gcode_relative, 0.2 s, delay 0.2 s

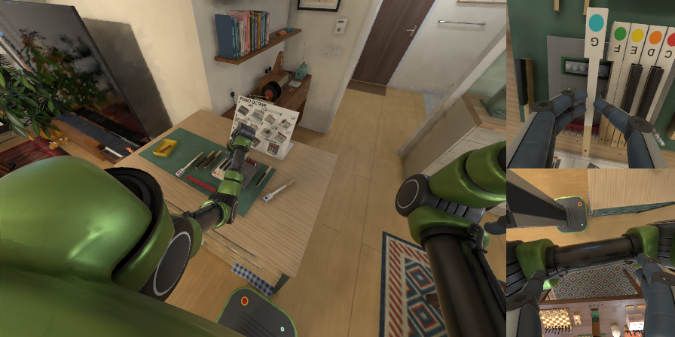R 270 -207 1447, 0 0 -100, 100 0 0, 126, tips 0 -75 146, 12 74 147, -12 74 147. L 624 437 974, 0 -8 -100, -4 100 -8, 7, tips 0 12 145, 12 -12 146, -12 -12 146. Base. Head 30 48. Camera 104 40 1663, 58 33 -75, 50 -87 0

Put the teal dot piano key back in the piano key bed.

T2 G91 G1 X0.0 Y0.0 Z0.0 A0.0 B0.0 C0.0 S0.0
